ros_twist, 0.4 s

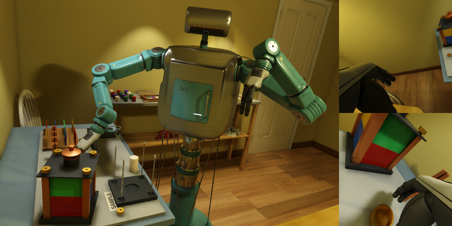R 522 -287 845, 0 0 -100, 96 -27 0, 76, tips 15 1 124, 24 93 126, 6 92 125. L 379 285 1188, 0 0 -100, -100 0 0, 96, tips 15 12 123, 21 -106 124, 4 -106 125. Base. Camera 1226 361 1384, -88 -37 -29, -42 90 11

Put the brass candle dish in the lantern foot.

right_twist: {linear: {x: 0.002, y: 0.004, z: -0.068}, angular: {x: -0.01, y: -0.02, z: 0.02}}
right_gripper: {position: 0.048}
right_thumb: {thumb_x: 0.000, thumb_y: 0.040, thumb_z: -0.001}
right_index: {index_x: 0.000, index_y: -0.035, index_z: 0.000}
right_middle: {middle_x: 0.000, middle_y: -0.037, middle_z: 0.000}
left_twist: {linear: {x: 0.000, y: 0.000, z: 0.000}, angular: {x: 0.00, y: 0.00, z: 0.00}}
left_gripper: {position: 0.096}
left_thumb: {thumb_x: 0.000, thumb_y: 0.000, thumb_z: 0.000}
left_index: {index_x: 0.000, index_y: 0.000, index_z: 0.000}
left_middle: {middle_x: 0.000, middle_y: 0.000, middle_z: 0.000}
cmd_vel: {linear: {x: 0.000, y: 0.000}, angular: {z: 0.000}}
